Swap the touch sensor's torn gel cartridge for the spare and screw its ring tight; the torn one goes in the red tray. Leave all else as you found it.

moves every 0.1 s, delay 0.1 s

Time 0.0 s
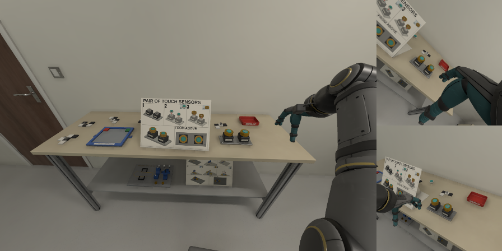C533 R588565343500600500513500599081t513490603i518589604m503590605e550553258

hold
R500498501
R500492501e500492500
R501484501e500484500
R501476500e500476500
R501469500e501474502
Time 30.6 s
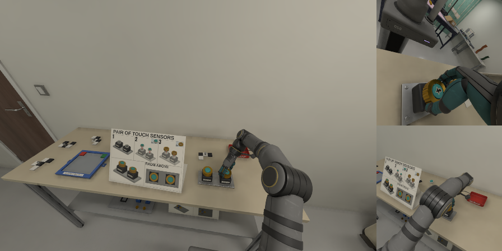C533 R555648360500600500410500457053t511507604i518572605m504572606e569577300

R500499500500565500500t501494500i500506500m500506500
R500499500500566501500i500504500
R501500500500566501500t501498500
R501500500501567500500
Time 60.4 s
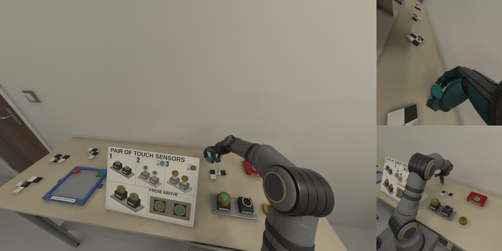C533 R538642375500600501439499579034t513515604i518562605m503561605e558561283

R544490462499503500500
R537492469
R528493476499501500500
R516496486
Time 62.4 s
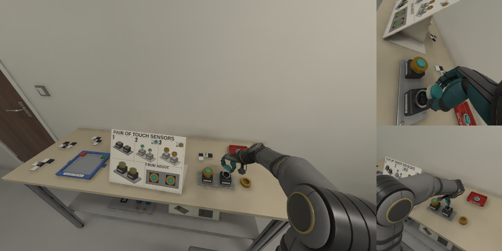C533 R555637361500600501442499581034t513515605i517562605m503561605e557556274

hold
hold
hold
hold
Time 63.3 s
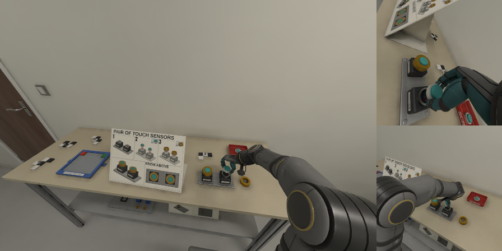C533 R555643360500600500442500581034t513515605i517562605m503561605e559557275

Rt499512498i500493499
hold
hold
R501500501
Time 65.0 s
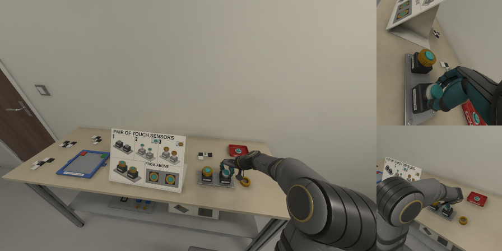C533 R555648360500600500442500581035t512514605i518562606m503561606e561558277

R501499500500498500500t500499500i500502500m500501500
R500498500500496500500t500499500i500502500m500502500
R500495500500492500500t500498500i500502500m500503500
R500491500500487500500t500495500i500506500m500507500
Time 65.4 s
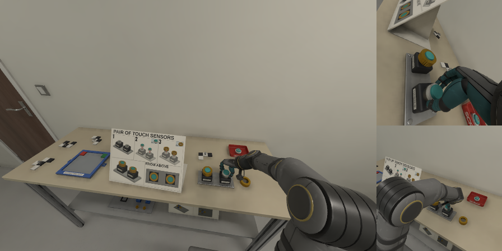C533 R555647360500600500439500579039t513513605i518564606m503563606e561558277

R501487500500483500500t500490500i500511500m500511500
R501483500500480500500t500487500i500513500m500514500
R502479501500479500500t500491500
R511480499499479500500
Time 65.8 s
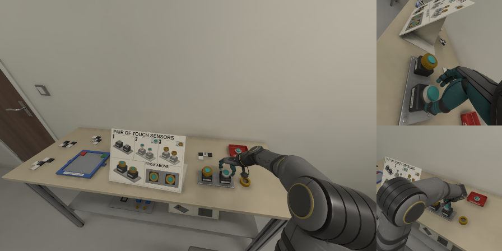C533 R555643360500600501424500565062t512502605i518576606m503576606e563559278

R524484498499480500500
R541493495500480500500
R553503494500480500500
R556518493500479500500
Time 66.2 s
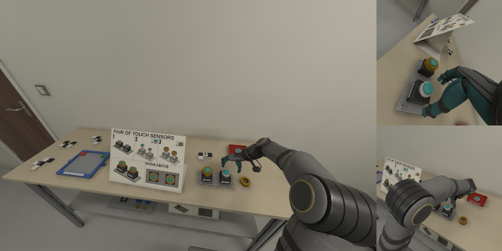C533 R564638359500600501411500545067t512499605i518579606m503579606e569563282

R553530494499480500500
R541539495500483500500
R529539497500487500500
R516529498500492500500
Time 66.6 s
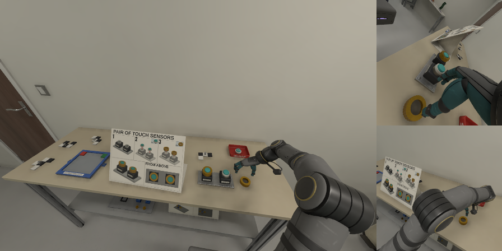C533 R581648357500600500403500523067t512499605i518579606m503579606e579573288

R507517500
hold
hold
hold
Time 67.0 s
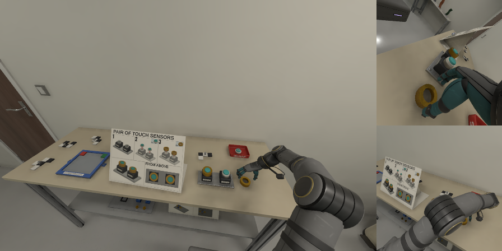C533 R583654357500600500402500518067t512499605i518579606m503579606e581575290

R500499500
hold
R500501500
R500509500
R500518500
R500523500
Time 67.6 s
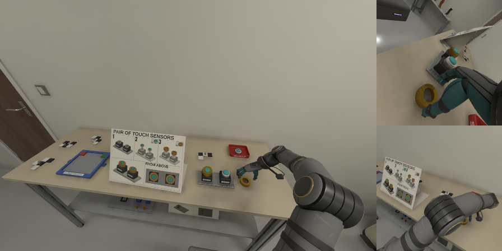C533 R583656357500600500402500519067t512499605i518579606m503579606e582576291

R500521500
R500513500
R500506500
hold
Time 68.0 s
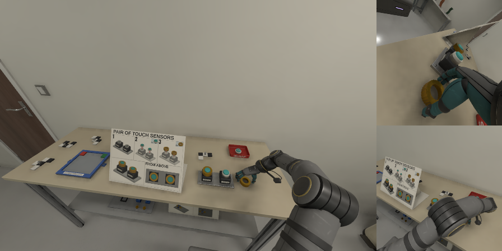C533 R583662357500600500402500519067t512499605i518579606m503579606e583578292

hold
hold
Rt500504500i500496500m500495500
R501500500500499500500t500510500i500491500m500490500
Rt500511500i500490500m500489500
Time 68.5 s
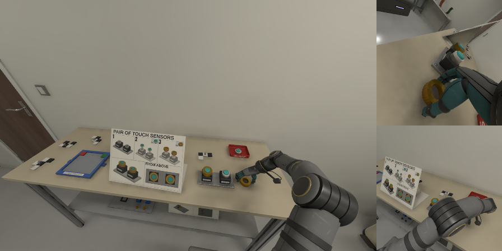C533 R583662357500600500402500518059t513503605i518575606m503575606e583578292

Rt500510500i500491500m500495500
R500500500500499499500t500499500i500501500m500495500
R500500500500497499500t500504500i499498500m500498499
R500498500500491500500t501512499i499493499m500496499
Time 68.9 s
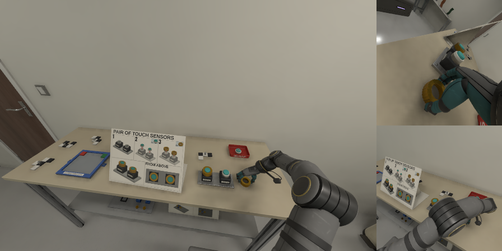C533 R584663357500600500401500517051t513507605i518571606m503569606e583579292

R500495500500485500500t501520498i499488499m501495499
R500490500500481500500t501518498
R500485500500479500500t501520497i500487498m501492498
R500479500500479500500m500491498
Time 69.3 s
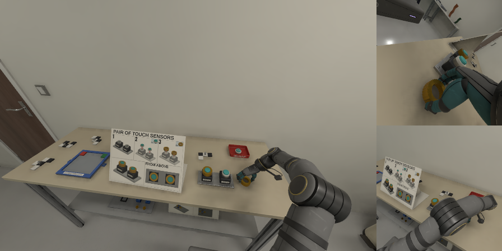C533 R584660357500600501400500497047t513509605i518570606m503569605e583581295

R499473500500478500500
R493467500500479500500m500492499
R485462501499478500500
R471459503499478500500
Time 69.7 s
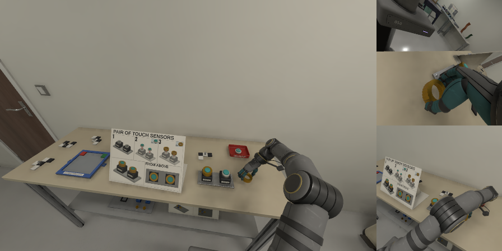C533 R582649357500600501404500471047t513509605i518569605m503568605e580581297

R460461504499479500500
R449470505500479500500
R444481506500479500500
R449495506500478500500
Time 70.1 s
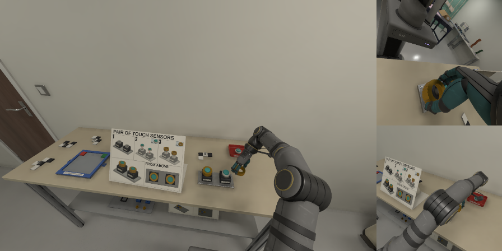C533 R566638359500600501415501448047t513509605i518569605m503568605e573578299

R459504505500480500500
R476510502500486500500
R489511501
R498509500
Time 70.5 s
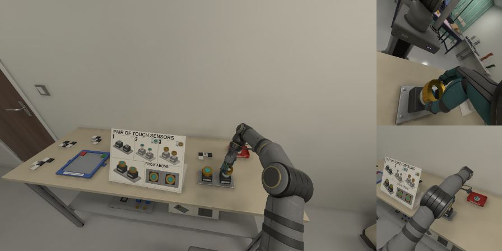C533 R555641360500600500426501433047t513509605i518569605m503568605e569580303

R500506500
hold
hold
hold
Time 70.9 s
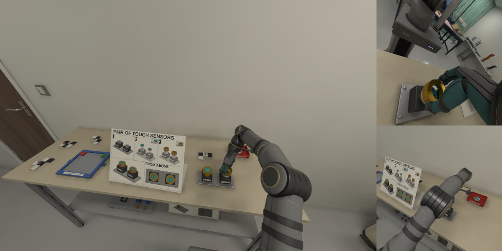C533 R555642360500600501426501433047t513509605i518569605m503568605e569580303

R501501500
R500502501
R500505501
R500508500
R501510500
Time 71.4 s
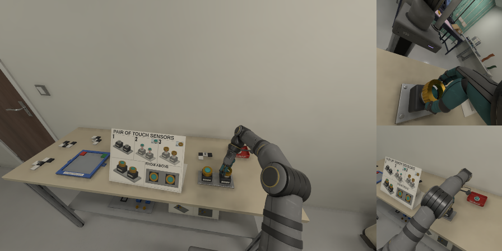C533 R555644360500600500426501433047t513509605i518569605m503568605e569581304

R501510500
R500508500
R500507500
hold
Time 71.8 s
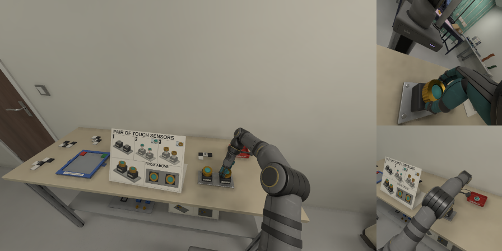C533 R555647360500600500426500433047t513509605i518569605m503568605e569581304

hold
hold
R501500499500513500500
R501500499500529501500
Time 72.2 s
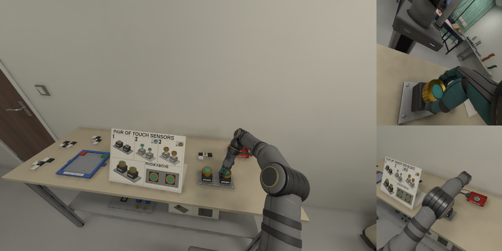C533 R555648360500600501424501435047t512509605i518569605m503568605e570581304

R501500499500547501500
R501500500500559501500
R500500500500567500500
R500500500500570501500
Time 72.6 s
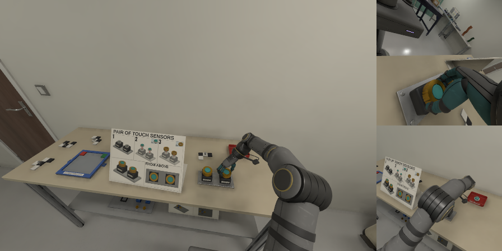C533 R555648360500600501400500491047t512509605i518568605m503568605e571571293

R500500500500570501500
R501500500500570501500
R501500500500570501500
R501500499500568500500
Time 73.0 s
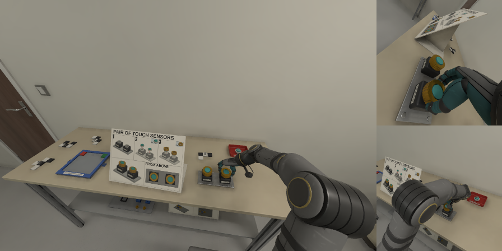C533 R555648360500600500427500568047t511508605i518568605m503568605e564560279

R501500499500559500500
R501500499500547500500
R501500499500539500500
R500500499500535500500t504519497
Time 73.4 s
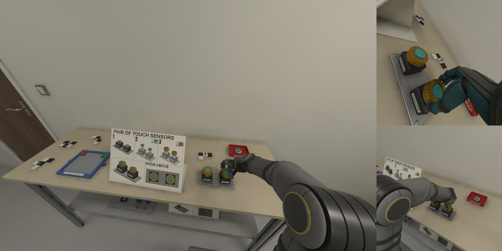C533 R555648360500600499480501598047t512509604i519569605m503569605e554556272

R500500499501533500500e477497495
R499500500501530501500
R499500500501528501500
R499500500500528500500
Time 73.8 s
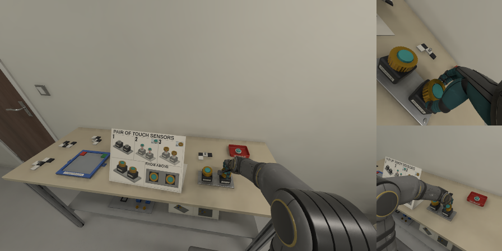C533 R555648360499600500517500599047t513510604i518570605m503569605e547555271

R500500500500529500500
R500500500500538499500
R500499500500548499500
R500499501500558499500
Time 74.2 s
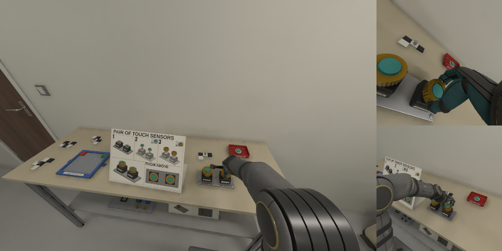C533 R555648360499600500556501583047t513510604i518570605m503569605e541556273

R500499501500565499500
R500499501500568499500e462523536
R500499500500570499500
R500499500500570500500t500519497m501492498
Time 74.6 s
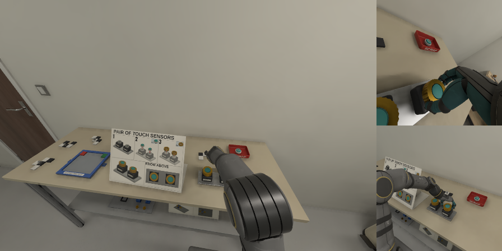C533 R556648360500600500598500520047t514509604i518569605m503568605e530562284

R500499500500570500500
R500500500500569500500
R500500500500569500500
R500499500499555500500
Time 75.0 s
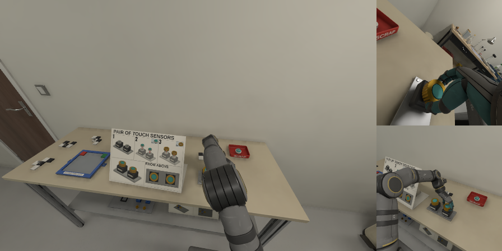C533 R556648360500600501581500441047t512509604i519569605m503568605e525575299

R500499500499533501500
hold
Rt503520498i498488499
hold
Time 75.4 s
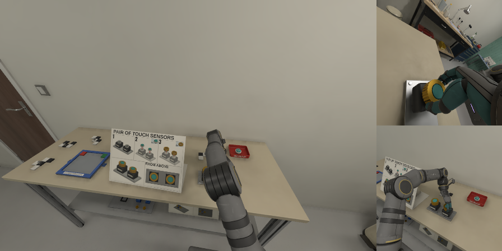C533 R555648360500600500561500421047t512509604i518569605m503568605e527580304

Rt503519498m501493499
Rt501509499i500494499m500497499
R500499500500499500500t499500500i501500500m501500500
R501499500500495500500t499499500i501501500m500501500
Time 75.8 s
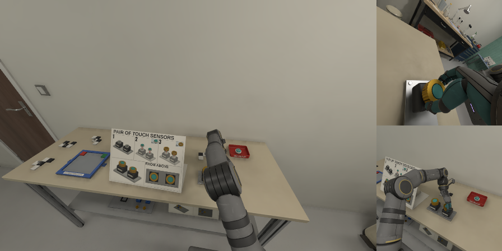C533 R555648360500600500561500421049t513508604i518570605m503569605e527580304

R501499500500489500500t499498500i500501500m500501500
R501500500500475500500t499498500i500502500m500502500
R500500500500458500500t499497500i500503500m500503500
R500500500500444500500t500494500i500506500m500507500
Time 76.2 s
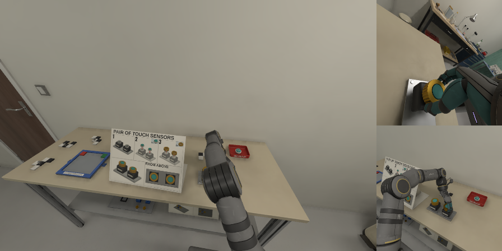C533 R555648360500600500579500439054t512505605i519572605m503571605e525576300

R500499500500437499500t500495500i499505500
R501499500500435499500t501497500
R500499500500434500500
R500500500500434500500
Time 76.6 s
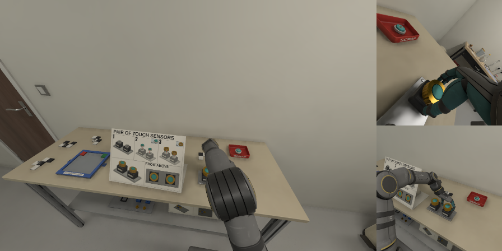C533 R556648360500600500600500509064t513501605i518577605m503577605e528564286

R500500500501434500500t500501500
R500500499501436500500
R500500499500438501500
R500500499500445501500
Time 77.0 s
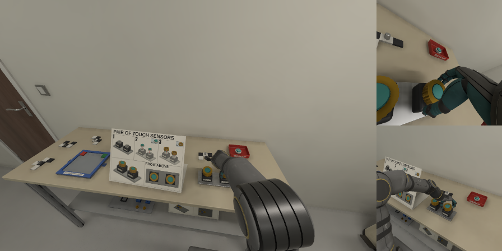C533 R555648360500600500564500577063t513501605i518577605m503577605e539556274

R501499500500456500500
R501499501501465500500
R502499501501471500500
R502499501501473500500e521500498
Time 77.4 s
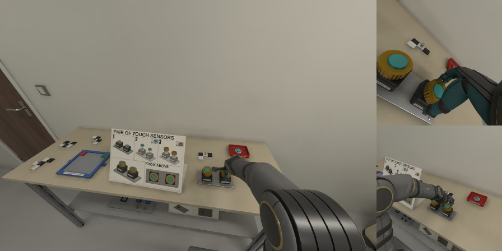C533 R555648360500600500522501598063t513502605i518577605m503577605e546555271

R502499500500472500500
R501499500500470500500
R501499501500468500500
R500499502501467501500
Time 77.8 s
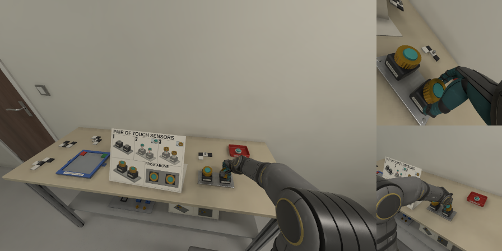C533 R555648360501600499488501599063t513502605i518577605m503577605e552555271

R500499501501461501500
R500499501500451501500
R500499501500441500500e536516525
R501500501500436500500
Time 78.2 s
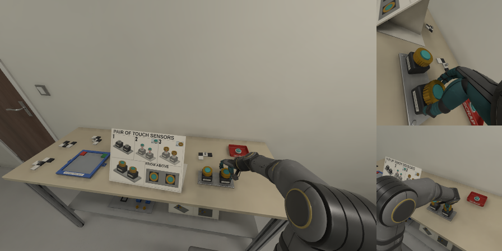C533 R555647360500600500439500579063t513502605i518577605m503577605e561558277

R502500500500435500500
R502500499500435500500
R502501499500435500500
R501501499500435500500
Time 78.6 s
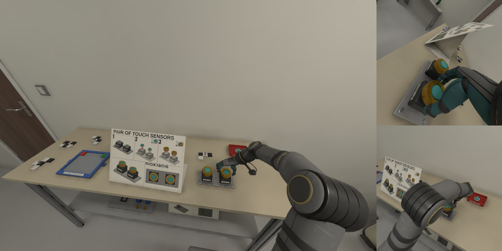C533 R555647360500600501401500513063t513502605i518577605m503577605e572568289

R501501500499435499500
R501501500499435499500
R501501500499446499500
R500500500499467499500
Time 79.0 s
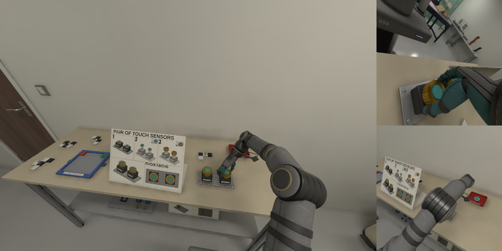C533 R555648360499600501419500442063t513502605i518577605m503577605e572581302

hold
hold
hold
R501500500t500502500i500497500m500497500
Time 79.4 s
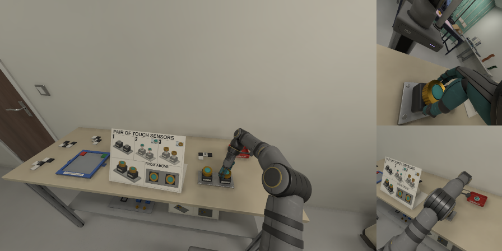C533 R555647360500600500426500432063t513502605i518577605m503577605e571582304

R501500500500501500500t500508500i500492500m500492500
Rt500511500i500488500m500488500
R500500500500502500500t500511500i500489500m500489500
R500500500500502500500t500502500i500499500m500500499
R500500500500505500500t500510499i500496499m500500499
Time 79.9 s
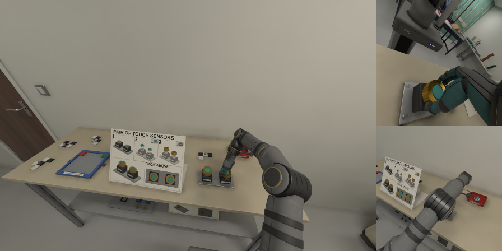C533 R555648360500600500425500433049t513507605i518569606m503569606e571582304

R500500500500515500500t501518498i499491499m500497499
R500500500500528500500t501519498i499489499m500495499
R500499500501545500500t502520497i499486499m500492499
R500499500501558501500m500492499
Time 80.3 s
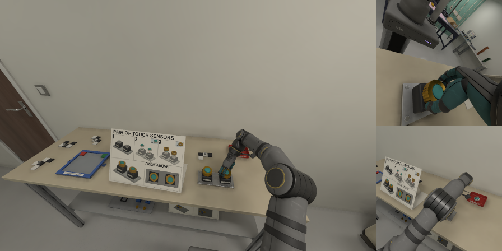C533 R555648360500600500413500450048t513509605i518569605m503569605e573578299

R500499500500566501500
R500500500500568501500t501520497i499487498
R500500501500569500500
R500500501500569500500
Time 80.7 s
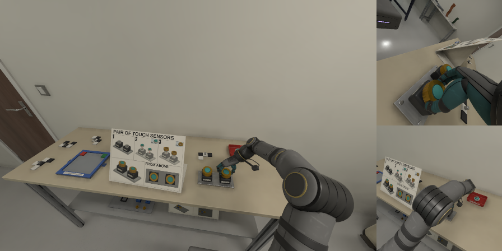C533 R555648360500600500403500525047t513509605i518568605m503568605e570565285

R501500500500569500500
R501500500500567500500
R501500500501557500500
R502500500501545500500
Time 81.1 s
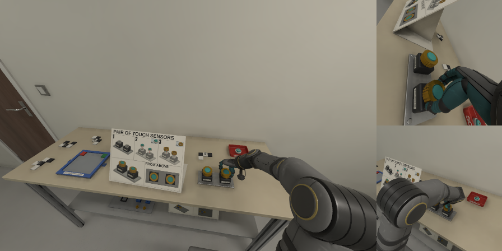C533 R555648360500600499452501588047t513509605i518568605m503569605e558557274

R501500500500537500500
R501500500500533500500
R501500500500531500500
R500500500500529500500e477499498
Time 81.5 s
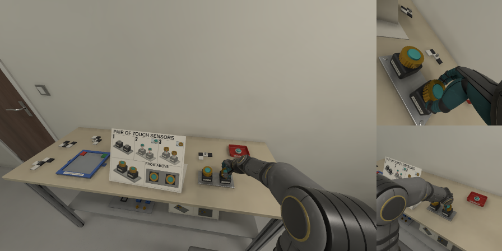C533 R555648360499600500496500600047t513510604i518569605m503569605e551555271

R500500500500527499500
R500500500499527499500
R501500500499528499500
R502500500499537499500
